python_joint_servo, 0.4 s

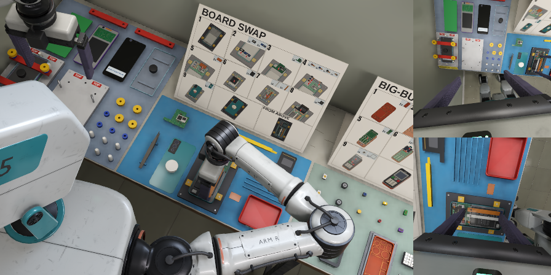R joints 92 70 -103 127 -96 81 -19, 351 -289 880, 0 0 -100, -97 24 0, 101. L joints 131 25 -103 88 127 -97 61, 428 105 1168, 0 0 -100, 0 -100 0, 128. Torso joints 365. Base. Camera -85 -278 2031, 43 2 -90, 20 -98 7
right.servo_j([1.604, 1.223, -1.796, 2.215, -1.681, 1.412, -0.332])
right.gripper.move(0.101)
left.servo_j([2.291, 0.443, -1.794, 1.538, 2.211, -1.699, 1.064])
left.gripper.move(0.128)
torso.move(0.365)
base.move(0.000, 0.000, 0.000)

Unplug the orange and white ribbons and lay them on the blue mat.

right.servo_j([1.598, 1.230, -1.799, 2.230, -1.691, 1.409, -0.323])
